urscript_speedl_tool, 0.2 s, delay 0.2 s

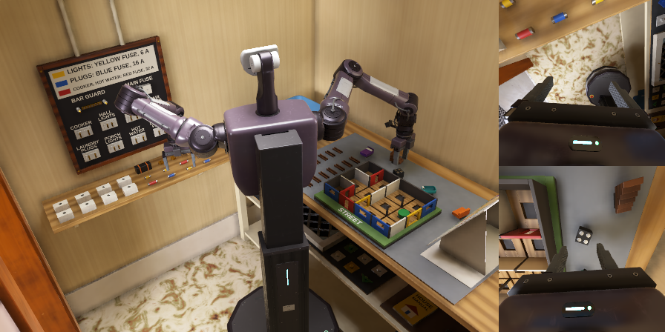R 594 1074 1572, 0 100 0, 78 0 63, 56. L -395 1038 1582, 0 100 0, 99 0 15, 110. Base. Camera 1189, -4 56 83, 100 8 0

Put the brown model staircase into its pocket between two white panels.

speedl(in_tool([0.128, 0.189, 0.030, -0.01, 0.00, -0.26]), a=5) # right
rq_move(124) # right
speedl(in_tool([0.000, 0.000, 0.000, 0.00, 0.00, 0.00]), a=5) # left
rq_move(0) # left
set_base([0.000, 0.000, 0.00])
